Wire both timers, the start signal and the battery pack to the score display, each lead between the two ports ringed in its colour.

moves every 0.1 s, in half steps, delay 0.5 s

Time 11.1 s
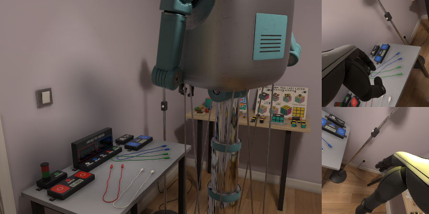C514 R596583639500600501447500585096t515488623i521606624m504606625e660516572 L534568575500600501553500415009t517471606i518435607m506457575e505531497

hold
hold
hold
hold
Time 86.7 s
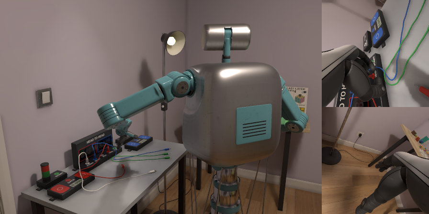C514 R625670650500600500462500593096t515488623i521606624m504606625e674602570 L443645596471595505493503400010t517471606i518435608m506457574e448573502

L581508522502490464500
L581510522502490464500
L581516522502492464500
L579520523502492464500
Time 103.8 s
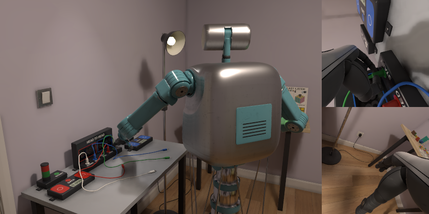C514 R625670650500600500462500593096t515488623i521606624m504606625e674602570 L423656630424563515478497403002t516466606i518443609m507455562e462594535

Lt499500500i499500500
Lt500501500i500499500
L500498500t500502500i500498500
Lt501503500i500498500
Lt500504500i499497500
Lt500504500i499494499m500501505
Lt501501500i500496499m500501506
Lm500500506
Lm500500506
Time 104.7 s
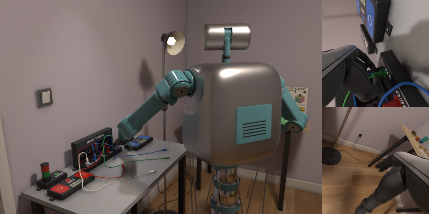C514 R625670650500600500462500593096t515488623i521606624m504606625e674602570 L423656630424563515478497403005t516468606i518441609m507455562e462594534

Lm500500505
Lm500501504
hold
hold
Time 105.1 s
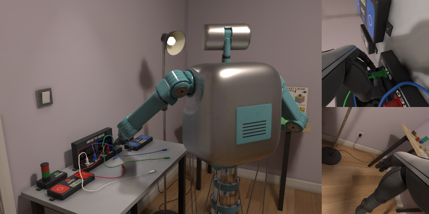C514 R625670650500600500462500593096t515488623i521606624m504606625e674602570 L423656630424563515478497403010t517471606i518436608m507456568e462594534

L508496498m500500501
L519488496501500497500e489492490
L530478491500496484500
L544470488499494471500
L557470482500494465500
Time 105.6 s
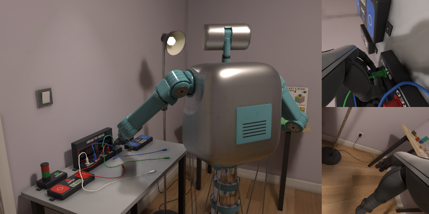C514 R625670650500600500462500593096t515488623i521606624m504606625e674602570 L423656630424563515478497403009t517470606i518436608m507457573e462594534

L563472476499494463500
L566476474499494463500
L566478474499492463500
L565484472499492463500
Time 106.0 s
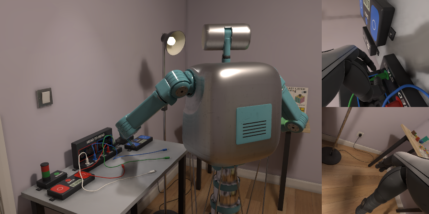C514 R625670650500600500462500593096t515488623i521606624m504606625e674602570 L428653629429569514480499402009t517470606i518436608m507456574e458591531

L565486472499492463500
L566490470498494462500
L566492470498494462500
L564496471499492463500
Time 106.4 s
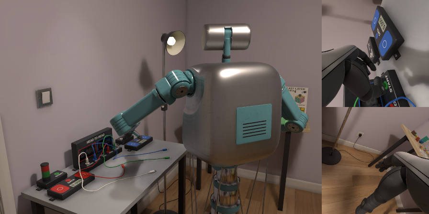C514 R625670650500600500462500593096t515488623i521606624m504606625e674602570 L443647624449585511484503401009t517470606i518436608m507456574e454587525

L566498470499492463500
L565500468499494463500
L565504468499494463500
L563508469499492463500
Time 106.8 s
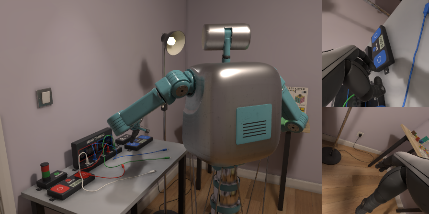C514 R625670650500600500462500593096t515488623i521606624m504606625e674602570 L458645617474596508491506401009t517470606i518436608m507456574e453585519

L563512469499492463500
L562516467499494463500
L562520467499494463500
L560526468499492463500
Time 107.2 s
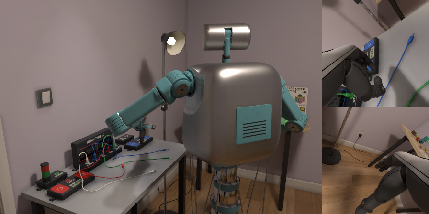C514 R625670650500600500462500593096t515488623i521606624m504606625e674602570 L473645610501600506498506400009t517470606i518436608m507456574e453585514

L557534470499492463500e510508485
L544542476499494463500
L530542484500494465500
L514534492500494469500
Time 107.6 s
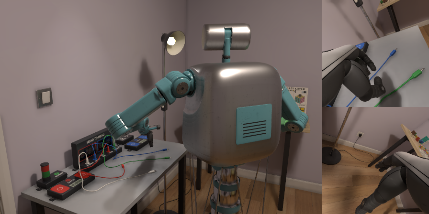C514 R625670650500600500462500593096t515488623i521606624m504606625e674602570 L488647603528596506505505400009t517470606i518436608m507456574e455586508

L502522496500496477500
L497510499499498487500
hold
hold
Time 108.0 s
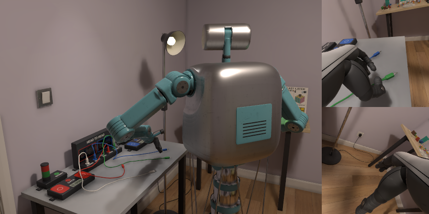C514 R625670650500600500462500593096t515488623i521606624m504606625e674602570 L500655598552585508512502401009t517470606i518436608m507456574e456588507

hold
L513512522
L525526541502502499500
L523532538
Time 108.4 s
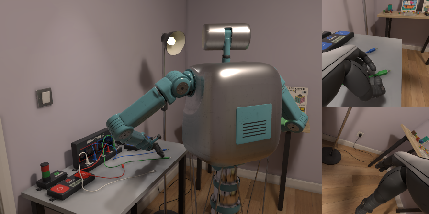C514 R625670650500600500462500593096t515488623i521606624m504606625e674602570 L501659597564576509515500401009t517470606i518436608m507456574e455587509

L514532524500502500500
L506530510
L501522502
L500512500
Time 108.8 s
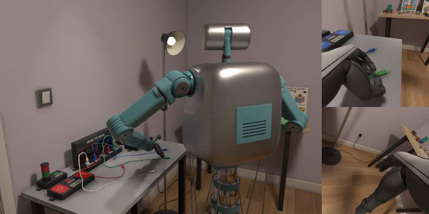C514 R625670650500600500462500593096t515488623i521606624m504606625e674602570 L503660600564576509514500401009t517470606i518436608m507456574e457591513

hold
hold
hold
Lt500495500i500505500
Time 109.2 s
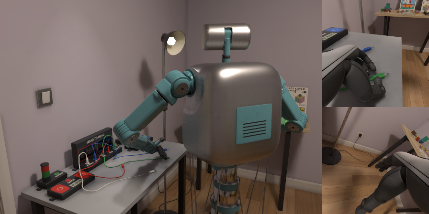C514 R625670650500600500462500593096t515488623i521606624m504606625e674602570 L506667605565576508513500401009t517470606i518436608m507456574e461595517

hold
Li500505500
Li501505500
Lt500503500i500503500
Lt502494496i502508495m500500499
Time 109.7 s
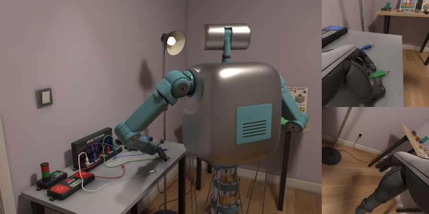C514 R625670650500600500462500593096t515488623i521606624m504606625e674602570 L506668605564576508513500401009t517470606i518436608m507456574e462596517

Lt503483489i504516488m500500497
Lt504476484i505520484
Lm500500497
Lt503475483i506523483m500500497
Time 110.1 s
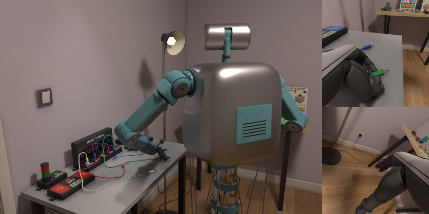C514 R625670650500600500462500593096t515488623i521606624m504606625e674602570 L506668605564576509513500401002t517466607i518442609m507456574e461596517

Lm500500497
Lm500500497
hold
L499494498499500503500i506523481m500500497
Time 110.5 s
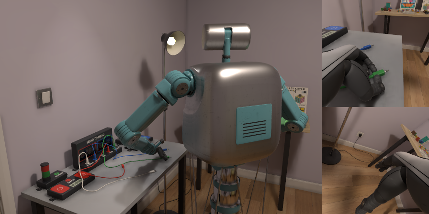C514 R625670650500600500462500593096t515488623i521606624m504606625e674602570 L506668605564576509513500401001t518466606i518443608m507456572e461596517

L496480498496500509500
L480460491496498516500m500500497
L455440480496498524500
L434436467493498527500
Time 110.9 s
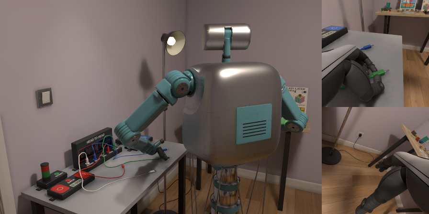C514 R625670650500600500462500593096t515488623i521606624m504606625e674602570 L506668605564576509513500401001t518465607i518443608m507456568e461596517

L419442462491498528500m500499498
L412452459493498527500
L410460459493498527500
L409466457492500526500
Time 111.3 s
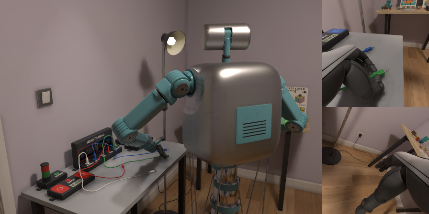C514 R625670650500600500462500593096t515488623i521606624m504606625e674602570 L503662603557582507513499401001t518465607i518443608m507456565e457590513

L407468458492500526500
L405472459493498527500
L407476458493498527500
L406478456493500527500
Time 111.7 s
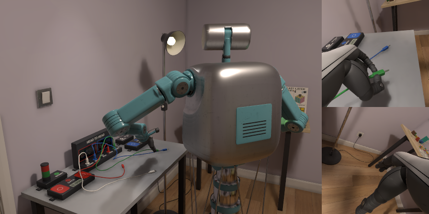C514 R625670650500600500462500593096t515488623i521606624m504606625e674602570 L484650594538592504516497401001t518465607i518443608m507455563e449575504

L404478457491500528500
L403482458491498528500
L403484458493498527500
L403486458493498527500
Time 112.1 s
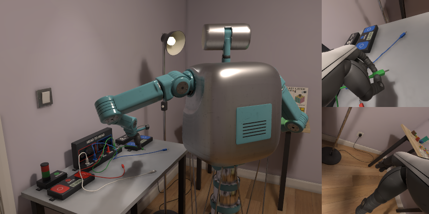C514 R625670650500600500462500593096t515488623i521606624m504606625e674602570 L463644585519598499518495402001t518465607i518443608m507455562e445560498

L403488458491498528500
L404492460493498527500
L401494459493498527500
L401494459493498527500
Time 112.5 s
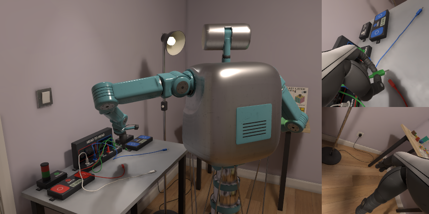C514 R625670650500600500462500593096t515488623i521606624m504606625e674602570 L441639576498600493519494402001t518465607i518443608m507455562e444547496

L402496461491498528500
L401500464492498530500
L400504462494500529500
L399508465493500527500
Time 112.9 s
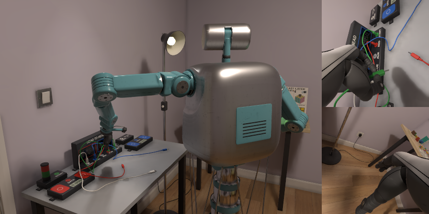C514 R625670650500600500462500593096t515488623i521606624m504606625e674602570 L419637566478597488522493403001t518465607i518443608m507455562e444541495

L400512467493498527500
L400520469493498527500
L403528474492498530500
L420538483492498530500
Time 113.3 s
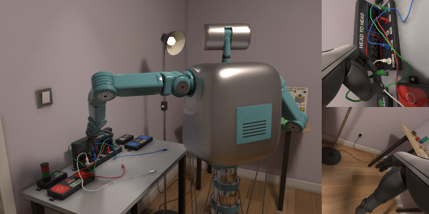C514 R625670650500600500462500593096t515488623i521606624m504606625e674602570 L397636558458589483525493403001t518465607i518443608m507455562e444542495

L444548492494498529500
L468546498496498524500
L488536500495498515500
L498520501498500508500
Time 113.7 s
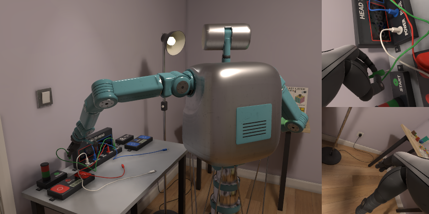C514 R625670650500600500462500593096t515488623i521606624m504606625e674602570 L374639550441578478527493404001t518465607i518443608m507455562e444555497

L501508502
hold
hold
L499486503
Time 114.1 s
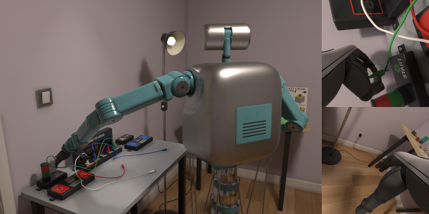C514 R625670650500600500462500593096t515488623i521606624m504606625e674602570 L363648548429565474529494405001t518465607i518443608m507455562e448571501

L499470505t502476483
L499456505
L499452505
L499454505
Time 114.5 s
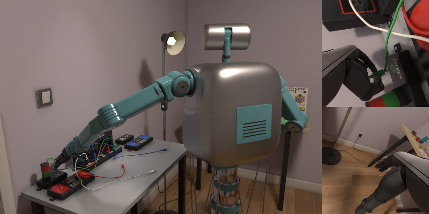C514 R625670650500600500462500593096t515488623i521606624m504606625e674602570 L363650548427563473529494405001t518465607i518443608m507455562e448573501

L499460505
L499478503
hold
L500500500
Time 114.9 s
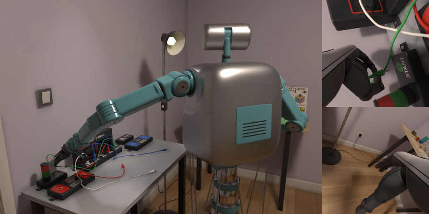C514 R625670650500600500462500593096t515488623i521606624m504606625e674602570 L363643549427563473529494405001t518465607i518443608m507455562e446565499

hold
L500498500501500497500
L505488501503500486500
L509476504508500474500
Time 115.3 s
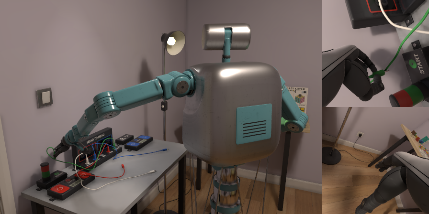C514 R625670650500600500462500593096t515488623i521606624m504606625e674602570 L363636550427563473529494405001t518465607i518443608m507455562e445560498

L511474503509500472500
L510478501508498474500
L507480500507498477500
L508480502507500477500
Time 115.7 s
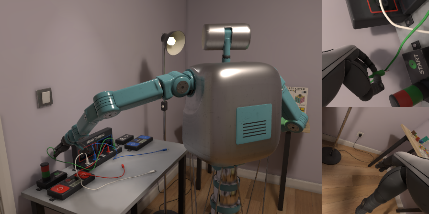C514 R625670650500600500462500593096t515488623i521606624m504606625e674602570 L363635550430566474529494405001t518465607i518443608m507455562e445558498

L511480503506500475500
L511478503508500474500
L510474505510500470500
L510478505510502470500
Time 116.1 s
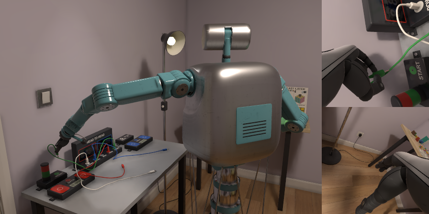C514 R625670650500600500462500593096t515488623i521606624m504606625e674602570 L366631550444580478529494404001t518465607i518443608m507455562e444551498

L508488505
L504496502t502476483i506524480
hold
hold
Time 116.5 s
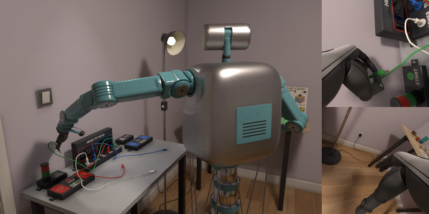C514 R625670650500600500462500593096t515488623i521606624m504606625e674602570 L368626551461590483528494404001t518465607i518443608m507455562e443549497

hold
L497504499500484500500
L495508499500470500500
L495508499499470503500
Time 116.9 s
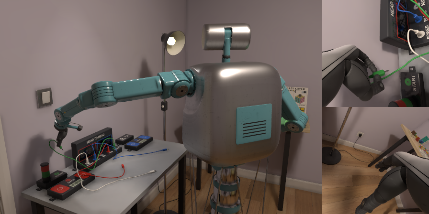C514 R625670650500600500462500593096t515488623i521606624m504606625e674602570 L370624552467593486526494404001t518465607i518443608m507455562e443549498

L496508498498478504500
L496508498497480507500
L497508499497480507500
L496508498495482508500
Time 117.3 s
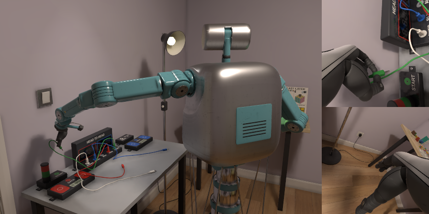C514 R625670650500600500462500593096t515488623i521606624m504606625e674602570 L369625551469593482537494407001t517465607i519443608m507455562e443549498

L495508499493484509500
L495508499493484511500
L495510499491486512500
L495514496487490517500
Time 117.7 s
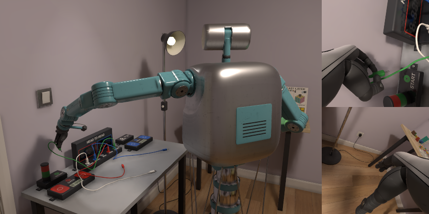C514 R625670650500600500462500593096t515488623i521606624m504606625e674602570 L368627551469592475551494414001t517465607i519443608m507455562e443550499

L492518495481496523500
L491520493478500525500
L492522495478500525500
L492526495479500524500
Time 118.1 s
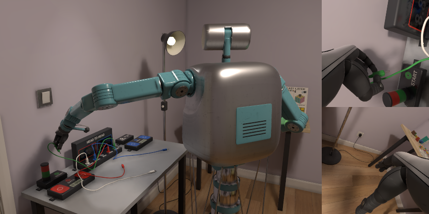C514 R625670650500600500462500593096t515488623i521606624m504606625e674602570 L367629550465587466561494421001t517465607i519443609m507455562e443553500

L494532494483500522500e503530521
L498544497489500516500
L498554501493502509500
L500556500
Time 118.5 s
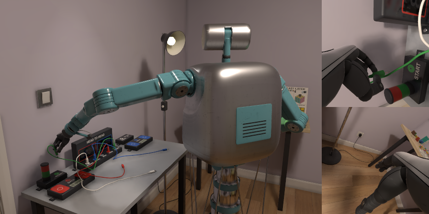C514 R625670650500600500462500593096t515488623i521606624m504606625e674602570 L365633548452574453564493423001t517465607i519443609m507455562e443559503

L500546500498500501500
L502534499
L502522499
L500512500
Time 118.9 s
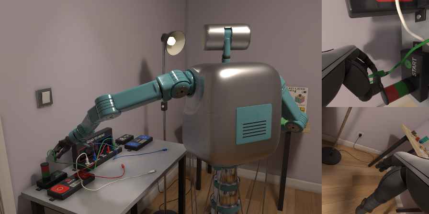C514 R625670650500600500462500593096t515488623i521606624m504606625e674602570 L364641547444564447564494424001t517465606i519443609m507455562e445567508

hold
hold
hold
L500500500509500504500
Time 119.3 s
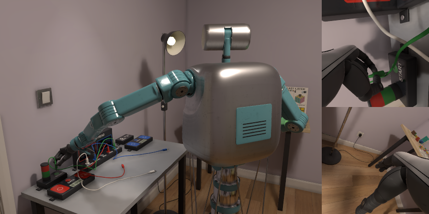C514 R625670650500600500462500593096t515488623i521606624m504606625e674602570 L364649547443563447565494424001t516465606i519443609m507455562e446573512

L500500500517500509500
L499502498518500510500
L499502498517500509500
L500504500510500505500
L500504500
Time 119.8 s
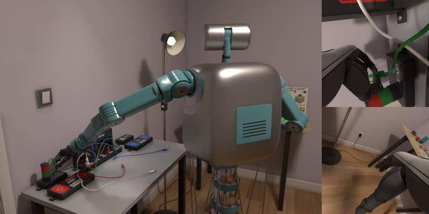C514 R625670650500600500462500593096t515488623i521606624m504606625e674602570 L364650548443563447564495424001t516465606i519443609m507455562e447573512

hold
hold
hold
L502504499
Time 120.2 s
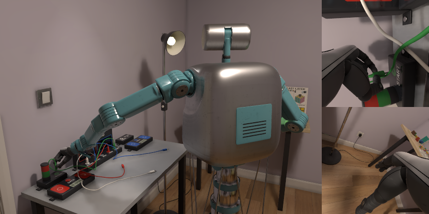C514 R625670650500600500462500593096t515488623i521606624m504606625e674602570 L364650548439565455564508424001t516465606i519443609m507455562e447574509

L502508499502500499500
L499510498
L499510498
L501510502
L501510502
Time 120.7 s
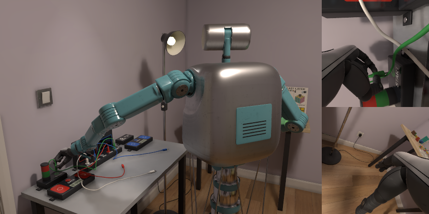C514 R625670650500600500462500593096t515488623i521606624m504606625e674602570 L364651548439565456564509424001t516465606i519443609m507455562e448575510

L500508500
hold
hold
Lt505477484i506524479
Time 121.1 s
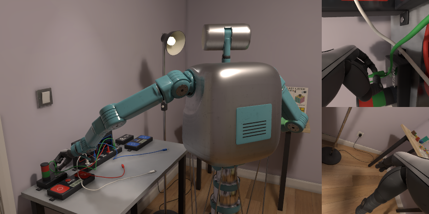C514 R625670650500600500462500593096t515488623i521606624m504606625e674602570 L364653547439566456565510424001t516465606i519443609m507455562e448576511

hold
hold
hold
hold
hold
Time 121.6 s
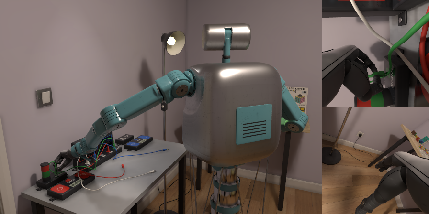C514 R625670650500600500462500593096t515488623i521606624m504606625e674602570 L364654547439566456564510424001t516465606i519443609m507455562e448577511

L500504500502500503500
L501506502505500504500
L503508501508500505500
L503510501509500507500
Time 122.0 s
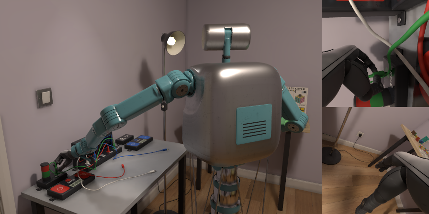C514 R625670650500600500462500593096t515488623i521606624m504606625e674602570 L364654547439566456564509424001t517465607i519443609m507455562e448577511

L504512502510502508500
L504514502509502507500
L504516502505500504500
L502516503504500502500
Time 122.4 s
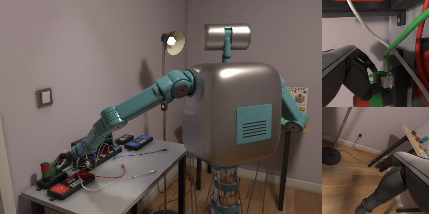C514 R625670650500600500462500593096t515488623i521606624m504606625e674602570 L364654547437566458564513424001t517465606i519443609m507455562e449578511

L502516503
L504516502
L504514502
L502516503
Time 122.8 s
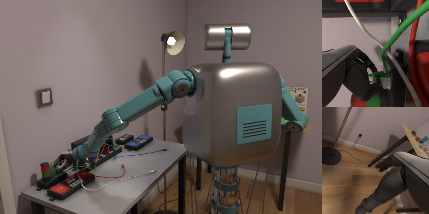C514 R625670650500600500462500593096t515488623i521606624m504606625e674602570 L364655547434564462563521425001t515465606i518443609m507455562e450580511

L502518503
L503518501
hold
hold
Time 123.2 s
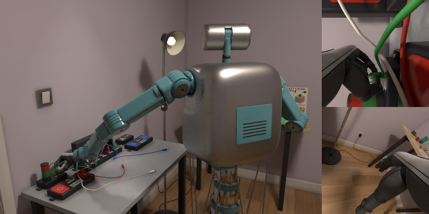C514 R625670650500600500462500593096t515488623i521606624m504606625e674602570 L364657548433564462563522426001t515465606i518443609m507455562e451582512

L501508502
Lt506475482i506525480
hold
hold
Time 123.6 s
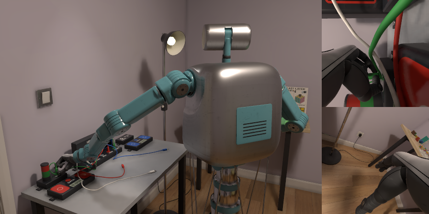C514 R625670650500600500462500593096t515488623i521606624m504606625e674602570 L364659548433564462563522426001t515465606i518443609m507455562e452583513

L501506502499500498500
L500504500492500495500t506478486i505523483
L500500500488500491500t505481489i504520487
L497498499488500488500t504485492i503517490
